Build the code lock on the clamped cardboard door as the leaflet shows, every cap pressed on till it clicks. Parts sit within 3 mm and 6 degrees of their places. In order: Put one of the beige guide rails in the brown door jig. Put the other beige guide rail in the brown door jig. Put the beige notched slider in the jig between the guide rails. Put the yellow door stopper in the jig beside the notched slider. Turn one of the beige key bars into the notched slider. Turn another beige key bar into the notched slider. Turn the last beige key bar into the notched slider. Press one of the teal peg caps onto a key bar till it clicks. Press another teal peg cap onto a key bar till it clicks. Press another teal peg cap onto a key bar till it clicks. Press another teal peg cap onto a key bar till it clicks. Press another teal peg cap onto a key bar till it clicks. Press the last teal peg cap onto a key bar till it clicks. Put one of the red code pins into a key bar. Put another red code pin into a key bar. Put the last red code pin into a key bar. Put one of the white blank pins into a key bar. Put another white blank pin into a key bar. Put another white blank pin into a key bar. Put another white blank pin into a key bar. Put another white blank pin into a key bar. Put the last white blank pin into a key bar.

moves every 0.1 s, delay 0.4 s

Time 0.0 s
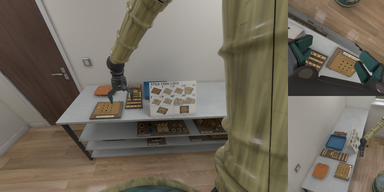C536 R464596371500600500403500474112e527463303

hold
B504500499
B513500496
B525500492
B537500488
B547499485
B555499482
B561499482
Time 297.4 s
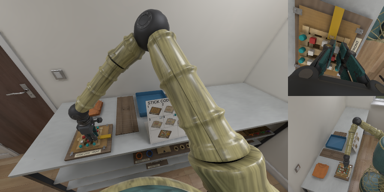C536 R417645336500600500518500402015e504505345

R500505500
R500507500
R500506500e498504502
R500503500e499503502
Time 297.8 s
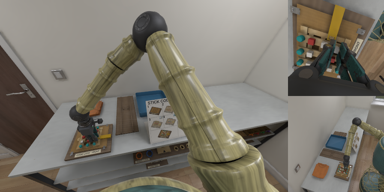C536 R417647336500600500518500402015e503506346

R500501500e500501501
hold
hold
R500501500500500500510
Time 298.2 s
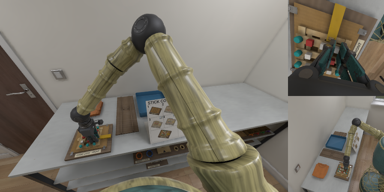C536 R417650336500600500518500402015e502507346

R500501500500500500503
hold
hold
hold
hold
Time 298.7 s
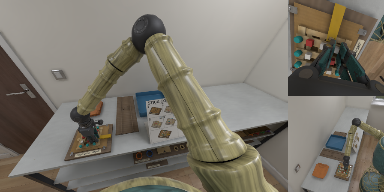C536 R417650336500600500519500402015e502508346

hold
R500493500
R500484500500500500540
R500472500500500500540
R499463501500500500540e518484496
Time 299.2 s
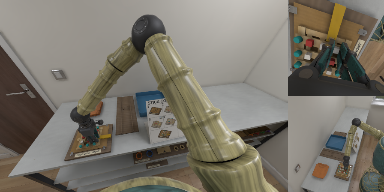C536 R417650336500600500519500402018e502508346

R497459506500500500540e520486498
R494463511500500500536e517490499
R492472515e511497501
R491482517e505502503
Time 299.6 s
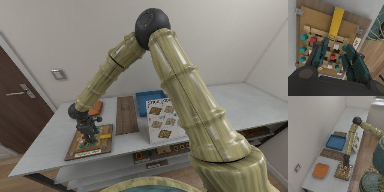C536 R417641336500600500519500402059e505504345

R490491516e500505504
R492496513e498505504
R495499509
R497499505
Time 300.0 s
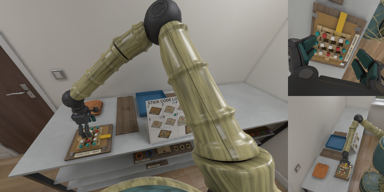C536 R415627342500600500519500402100e512499345

R499500502
hold
hold
hold
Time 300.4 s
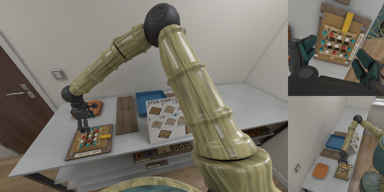C536 R412625347500600500518500402100e512502346

hold
hold
hold
hold
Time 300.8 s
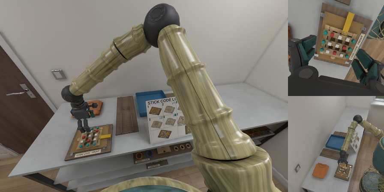C536 R411625347500600500518500402100e512502346

hold
hold
hold
hold
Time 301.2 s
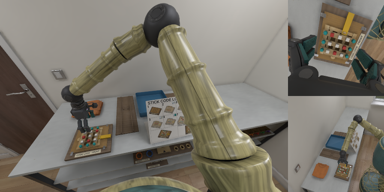C536 R411625347500600500518500402100e512502346

done
